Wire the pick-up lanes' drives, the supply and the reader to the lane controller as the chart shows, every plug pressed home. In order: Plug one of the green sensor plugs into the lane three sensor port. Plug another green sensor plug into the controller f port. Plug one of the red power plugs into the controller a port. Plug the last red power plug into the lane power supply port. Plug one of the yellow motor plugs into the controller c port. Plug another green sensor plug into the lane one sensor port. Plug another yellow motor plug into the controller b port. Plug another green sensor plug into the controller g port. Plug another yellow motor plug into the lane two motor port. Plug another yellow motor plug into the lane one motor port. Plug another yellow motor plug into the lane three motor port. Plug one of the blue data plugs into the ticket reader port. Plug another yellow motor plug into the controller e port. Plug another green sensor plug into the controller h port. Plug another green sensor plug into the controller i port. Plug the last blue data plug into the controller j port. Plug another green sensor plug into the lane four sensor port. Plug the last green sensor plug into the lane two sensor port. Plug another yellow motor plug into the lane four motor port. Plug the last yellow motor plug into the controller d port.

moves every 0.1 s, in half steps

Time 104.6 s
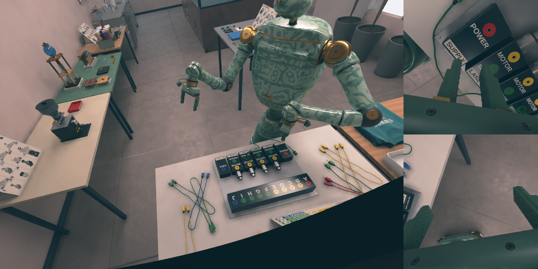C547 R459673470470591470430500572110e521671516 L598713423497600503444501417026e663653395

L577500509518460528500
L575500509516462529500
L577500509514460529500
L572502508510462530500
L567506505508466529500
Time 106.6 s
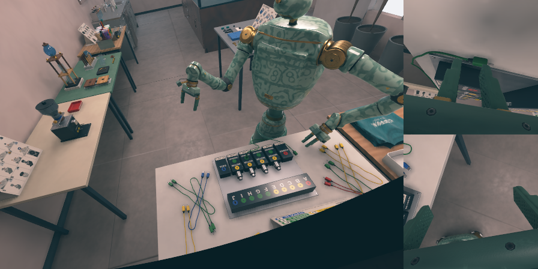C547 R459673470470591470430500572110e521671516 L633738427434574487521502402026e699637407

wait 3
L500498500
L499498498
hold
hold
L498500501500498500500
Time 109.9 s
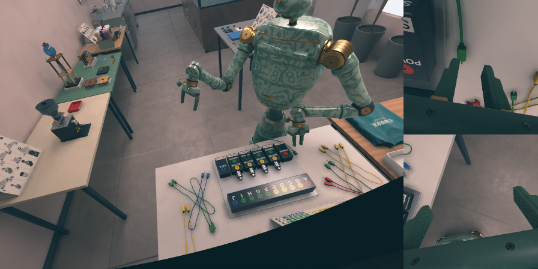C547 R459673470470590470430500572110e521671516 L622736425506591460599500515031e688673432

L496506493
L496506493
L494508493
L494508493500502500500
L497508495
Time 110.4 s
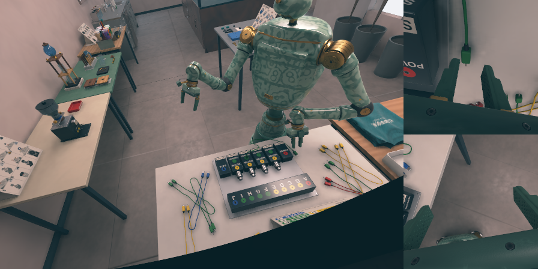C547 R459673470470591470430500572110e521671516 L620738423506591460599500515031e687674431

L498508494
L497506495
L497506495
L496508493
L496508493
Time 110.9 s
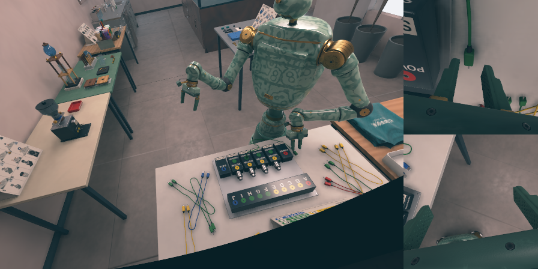C547 R459673470470591470430500572110e521671516 L619741421506591460599500515031e686674430

L498508494500502500500
L499508496
L499510496
L499510496
L499508496
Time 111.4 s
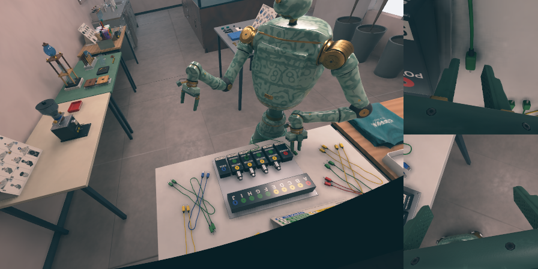C547 R459673470470591470430500572110e521671516 L619743420506591460599500514031e685674429

L499508496
L499510496
L501510498
L501508498
L501506498
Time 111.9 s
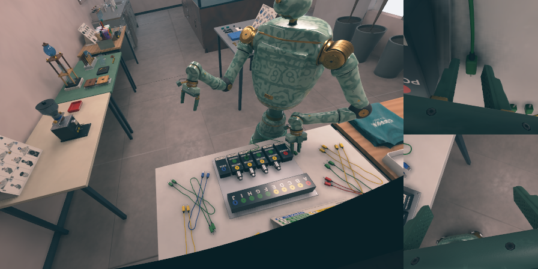C547 R459673470470591470430500572110e521671516 L619746418506591460599500514031e684675429

L499506498
L499508498
L502508499e496498493
L502506499
L501506498
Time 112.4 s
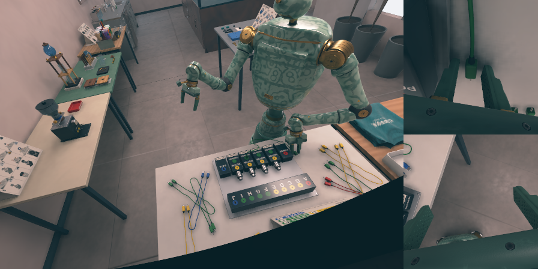C547 R459673470470590470430500572110e521671516 L619748418506591460599500514031e683675428

hold
hold
L500502500500500500469
hold
hold
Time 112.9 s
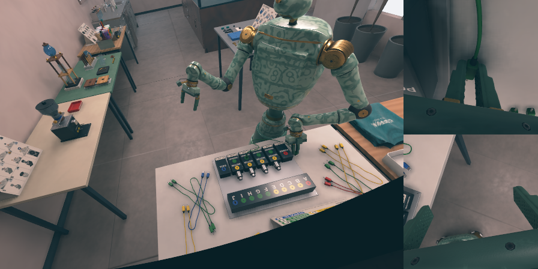C547 R459673470470590470430500572110e521671516 L619748418506591460599500514014e683675428

hold
hold
hold
L499464498504496501500
L499428496511488503500
L498410494522476505500e516480483
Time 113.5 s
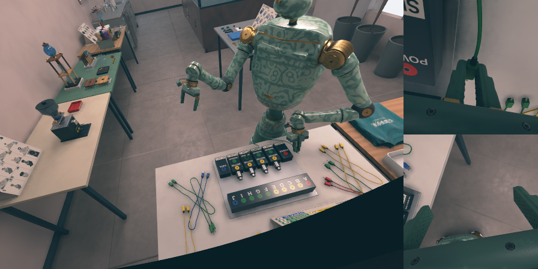C547 R459673470470590470430500572110e521671516 L619738418506594466598501520014e685673427

L496406491531468506500e509478473
L492410484536464509500
L488420476537462513500
L480434464535460516500
L470450450534460518500
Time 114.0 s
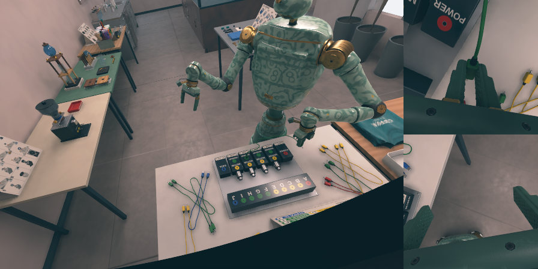C547 R459673470470590470430500572110e521671516 L615717411500600500584500554014e688665417

L464468441533462522500
L463482437529462525500
L462490435528462528500e493510506
L462496433526462530500e487522514
L462500435523462531500e486526516
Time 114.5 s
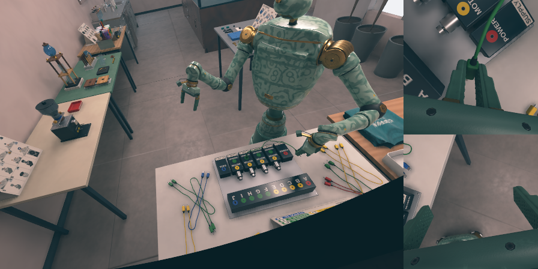C547 R459673470470590470430500572110e521671516 L605713393470593523560500580014e685664415

L462500435519460532500e482530519
L462500433517460533500e477532523
L462500433515460535500e471534524
L460500432512460536500e467536525
L461500430510460537500e461536525
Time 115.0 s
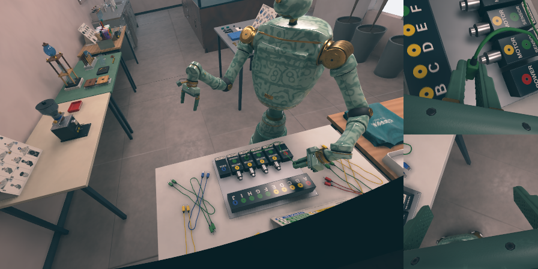C547 R459673470470591470430500572110e521671516 L594712374434573518527500596014e678673420

L460500428506460538500e455536524
L458500426503462536500e446534522
L455500423501462537500
L456504425498464533500
L459522445496472526500
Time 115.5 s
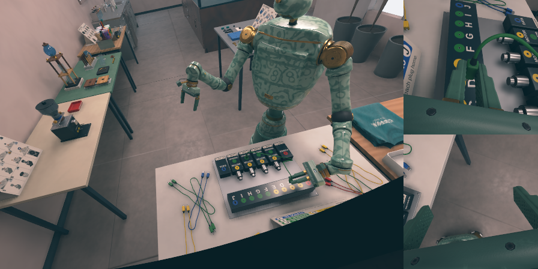C547 R459673470470591470430500572110e521671516 L582713354411545494493500600014e662681423

L463538470496480517500
L477530490498488509500
hold
hold
L501500502
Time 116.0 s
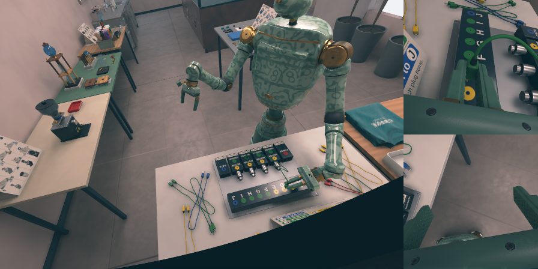C547 R459673470470590470430500572110e521671516 L578718351409540487486500599014e654683425

L496500501
L479502499
L462502497
L453502494
L451502494499500502500
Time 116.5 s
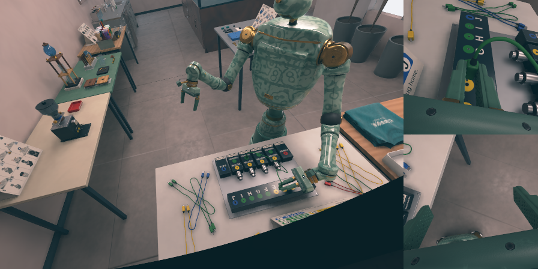C547 R459673470470591470430500572110e521671516 L571718350409540487486500599014e649682423

L450502497
L451502494501500502500
L459510494501500502500
L468518496
L483520498
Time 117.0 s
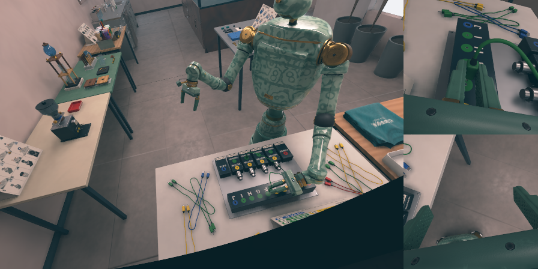C547 R459673470470591470430500572110e521671516 L558721349408538488487500599014e638679419

L494522500500498500500
L500514500
hold
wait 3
L501500502
L501504502
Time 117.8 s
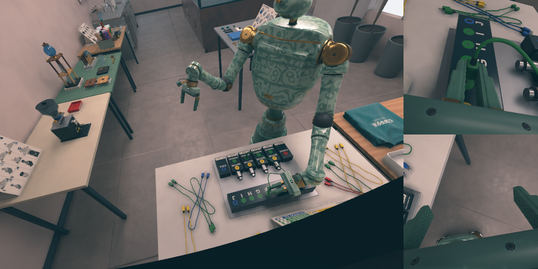C547 R459673470470591470430500572110e521671516 L558724349408538487486500599014e636678418

L502508499
L502510499
L500510500
L501510502
L502512501
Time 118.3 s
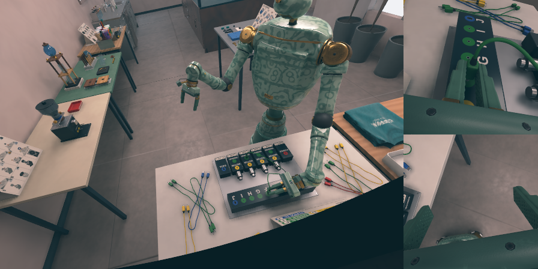C547 R459673470470590470430500572110e521671516 L558726349408537487486500599014e635678417

L502514501
L502514501
L502512501
L502514501
L502516501
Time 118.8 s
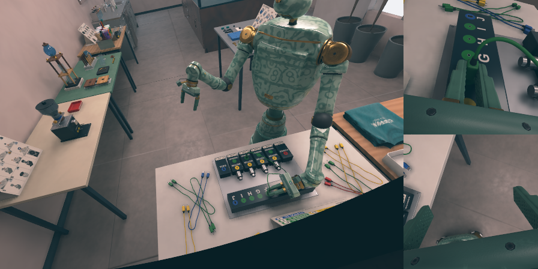C547 R459673470470590470430500572110e521671516 L558728349408536487486500599014e633677416

L502516501
L502514501
L502516501
L502518501
L502520501
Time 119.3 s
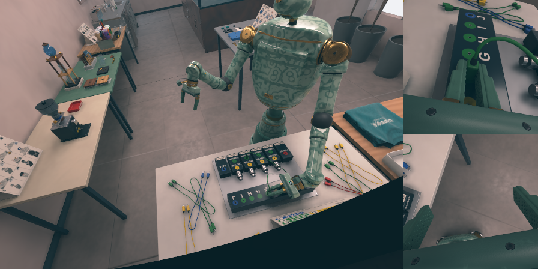C547 R459673470470590470430500572110e521671516 L558729349408536487486500599014e632676415

L502502499501500498500
hold
L500502500
hold
hold
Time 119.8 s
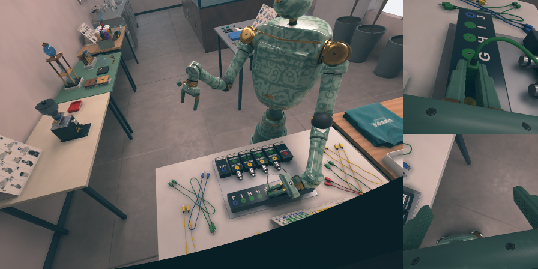C547 R459673470470590470430500572110e521671516 L558729349408536487486500599014e633676416

hold
L500500500
hold
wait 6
L500500500500500500515
L500500500500500500512
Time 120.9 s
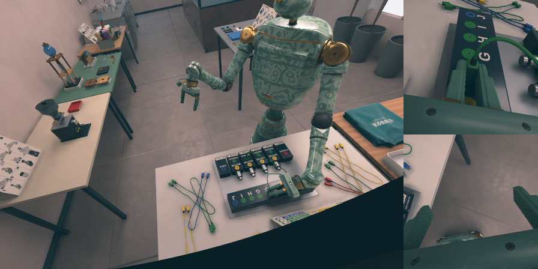C547 R459673470470590470430500572110e521671516 L558729349408537487486500599016e633676416

hold
hold
L507494502
L532482504499500498500
L553466507499504496500
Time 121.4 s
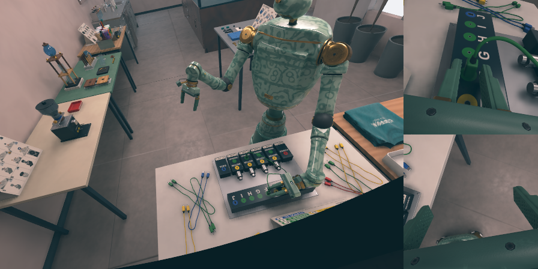C547 R459673469470591470430500572110e521671516 L561727349408538487486500599026e637679418

L550452508501516489500
L536448509501528479500
L529448507501536473500
L528450505500540469500
L530452505496542468500
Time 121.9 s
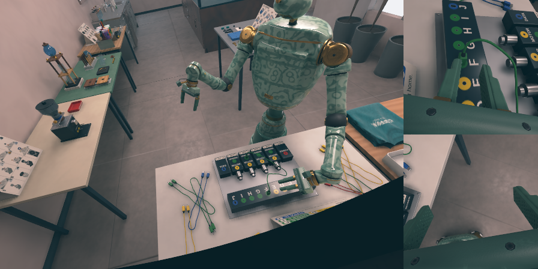C547 R459673470470591470430500572110e521671516 L571714351417556509511500599026e648674411

L532454504494542469500
L530454505492544469500
L530456505490544470500
L530458503489544472500
L532458502487546472500
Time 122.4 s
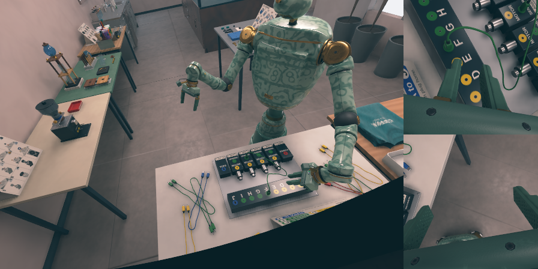C547 R459673470470591470430500572110e521671516 L579702352445578531549500587026e646661398

L534460504483546475500
L536462503481546476500
L538466504480544478500
L538470504478546481500
L542474503477546483500
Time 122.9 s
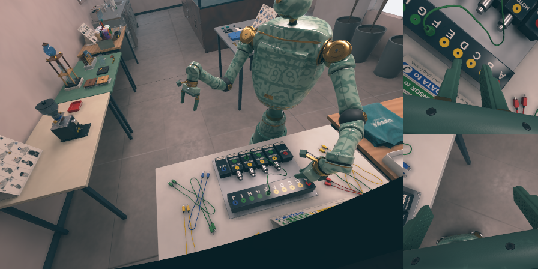C547 R459673470470591470430500572110e521671516 L589693353478592531581500559026e647652392

L543476505478546485500e520494497
L545480505478546487500e531492498
L547484504477546490500e544486495
L547490504475548492500e550492501
L547494506476548496500e552504509
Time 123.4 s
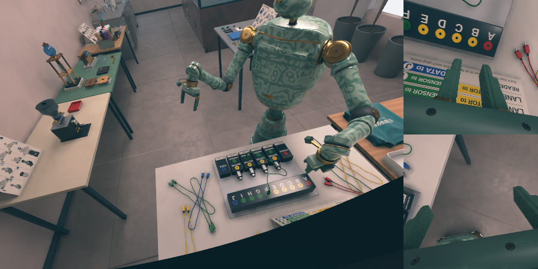C547 R459673470470591470430500572110e521671516 L601688354498599513598499518026e657650392

L547496506477546498500e552512517
L542496503479542499500e549514520
L525498502489524499500
L509500502498508499500
hold
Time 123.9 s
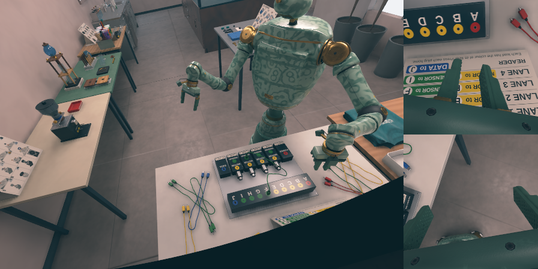C547 R459673470470591470430500572110e521671516 L610688355501600498599499489026e667653395

hold
L519500503490520503500
L540500504481540507500
L549502506479546507500e557530545
L549504506481548507500e551536553
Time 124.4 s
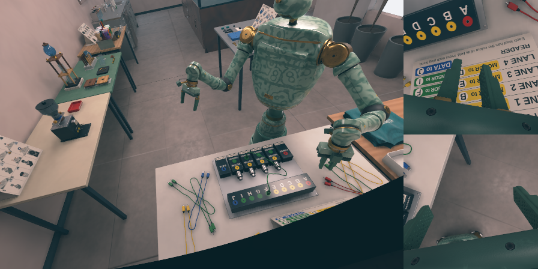C547 R459673470470591470430500572110e521671516 L616688356495599487594500465026e676657402

L545508505482548509500e542542559
L545512505482548511500e536546567
L545516507484548510500e524548570
L545520507487550512500e514546571
L541526506488548511500e506540564
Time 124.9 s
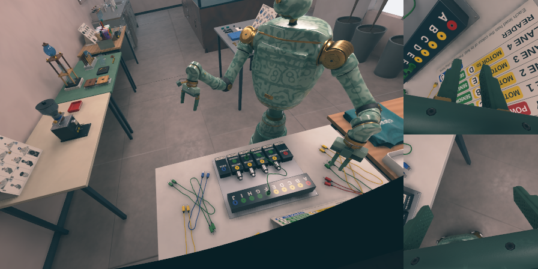C547 R459673470470590470430500572110e521671516 L629692357476595478568500426026e685669420

L538532504488548511500e501534558
L534538505491550513500e496528547
L531540506493550514500e494520533
L528542505495550514500e494512518
L526544504497550511500e493506504
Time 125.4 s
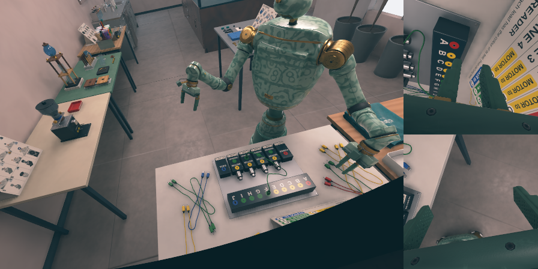C547 R459673470470590470430500572110e521671516 L638702359455589488526500404026e684676431

L526548504499550511500e492502492
L524548506499550511500e492498484
L526550506501552510500e491492473
L528552505500550508500e487488464
L528556505502550506500e481486459
